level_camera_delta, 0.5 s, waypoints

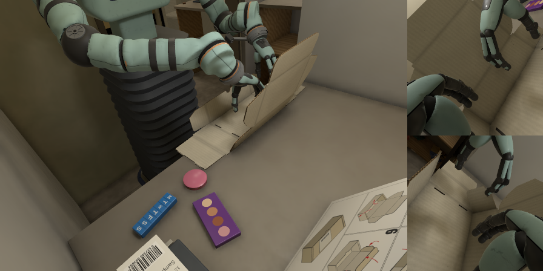R 79 373 574, 1 100 -1, 90 0 44, 62, tips 14 3 105, 18 78 105, 3 78 106. L 154 355 689, 6 98 -18, -40 18 90, 63, tips 13 -1 104, 18 -78 105, 3 -77 105. Base. Camera 1286, -8 63 77, 99 12 0

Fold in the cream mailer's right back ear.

R451468459505553480502t499499500i499500500m500500500 L485490468513556499501t500500500i500500500m500500500 B500500500
